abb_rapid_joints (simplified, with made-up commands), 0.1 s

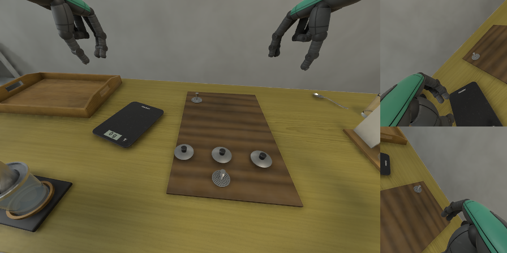R joints 128 58 -78 96 90 -81 19, 600 -229 416, 1 -1 -100, 94 35 0, 74, tips 15 2 124, 23 91 126, 7 91 125, -10 40 66, -22 39 59. L joints 125 57 -75 95 89 -82 20, 602 232 419, 1 -1 -100, -94 34 -1, 27, tips 15 -26 125, 24 -68 126, 7 -68 126, -10 -41 66, -22 -39 60. Torso joints 102. Base. Head 0 24. Camera 235 4 531, 73 0 -68, 0 -100 0
T_ROB_R: MoveAbsJ [127.5,58.4,-78.3,95.9,90.4,-81.0,19.3], v10, fine, tool0;
T_ROB_R: g_MoveTo 74.1;
T_ROB_R: Set_thumb [14.9,2.2,124.3];
T_ROB_R: Set_index [23.2,91.4,125.6];
T_ROB_R: Set_middle [6.6,91.2,125.3];
T_ROB_R: Set_ring [-9.8,40.1,65.8];
T_ROB_R: Set_little [-21.5,39.4,59.2];
T_ROB_L: MoveAbsJ [125.3,57.3,-74.8,95.0,89.4,-82.2,19.6], v10, fine, tool0;
T_ROB_L: g_MoveTo 27.1;
T_ROB_L: Set_thumb [14.7,-25.8,124.7];
T_ROB_L: Set_index [23.6,-67.9,125.7];
T_ROB_L: Set_middle [6.8,-67.7,125.7];
T_ROB_L: Set_ring [-10.3,-40.5,66.0];
T_ROB_L: Set_little [-21.5,-39.3,59.6];
Set_torso [102.5];
Set_base [0.0,0.0,0.0];
Set_head [0.0,23.9];

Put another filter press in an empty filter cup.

T_ROB_R: MoveAbsJ [128.0,58.4,-78.1,96.7,90.4,-81.4,20.1], v500, fine, tool0;
T_ROB_R: g_MoveTo 74.7;
T_ROB_R: Set_thumb [14.9,2.3,124.3];
T_ROB_R: Set_index [23.2,91.6,125.5];
T_ROB_R: Set_middle [6.6,90.9,125.3];
T_ROB_R: Set_ring [-9.8,40.1,65.9];
T_ROB_R: Set_little [-21.3,39.4,59.3];
T_ROB_L: MoveAbsJ [125.4,58.2,-74.5,95.9,89.7,-82.5,19.6], v600, fine, tool0;
T_ROB_L: Set_thumb [14.8,-25.6,124.7];
T_ROB_L: Set_ring [-10.4,-40.6,65.3];
T_ROB_L: Set_little [-20.6,-39.5,58.9];
Set_base [23.2,-29.8,-4.9];
